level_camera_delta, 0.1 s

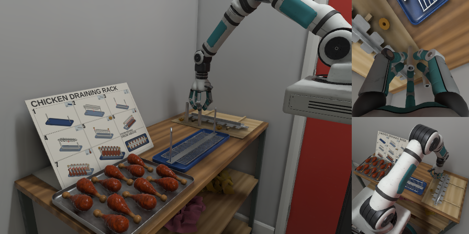R 133 342 1250, 0 100 0, -82 0 57, 32, tips 0 -24 146, 23 -8 147, 14 20 147, -14 20 147, -23 -8 146. Base. Camera 1234, 1 30 95, 100 -2 0

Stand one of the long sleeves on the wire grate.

R500500500500500500490t500505500i495502500m497496500r503495500l504502500 B500500500
